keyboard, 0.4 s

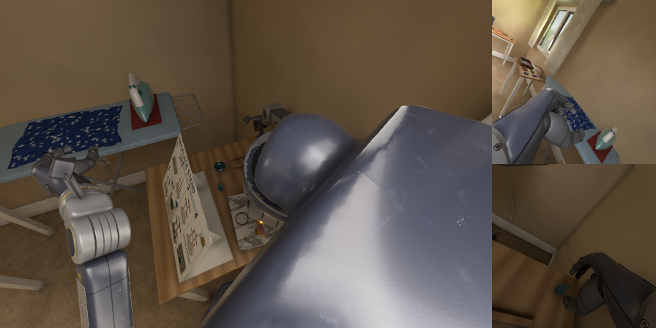R 68 680 736, 1 100 -1, -23 1 97, 41, tips 15 18 124, 24 75 125, 6 75 125, -10 40 66, -21 39 60. L -370 312 281, -17 23 96, 98 15 13, 19, tips 15 -23 125, 15 -71 126, 6 -43 75, -10 -41 66, -22 -39 59. Base. Head -60 52. Camera 1486, 0 79 61, 100 0 0

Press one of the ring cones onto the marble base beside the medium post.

R> f34
